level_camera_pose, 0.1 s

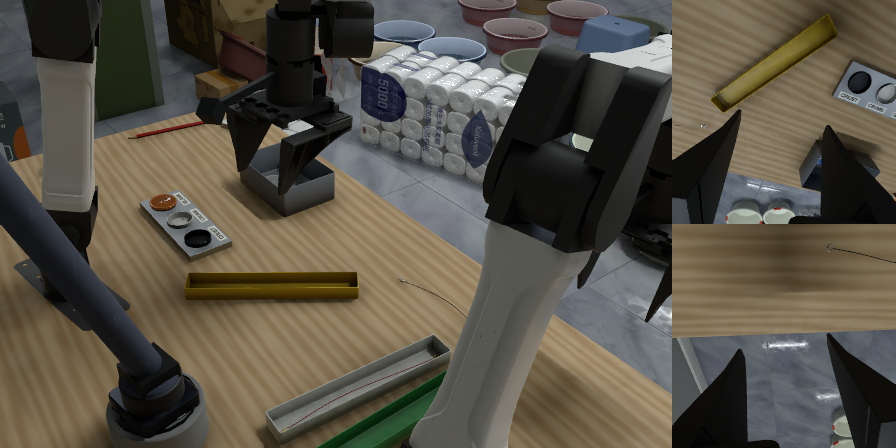R 301 488 598, -1 100 1, -71 -1 70, 75. L -92 440 775, -5 100 -2, -71 -3 70, 75. Camera 609, 0 55 83, 100 0 0
R575622399499600501429499570075 L477610444495600498429497570075

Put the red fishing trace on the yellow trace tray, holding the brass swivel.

L477610444495600498429497570066
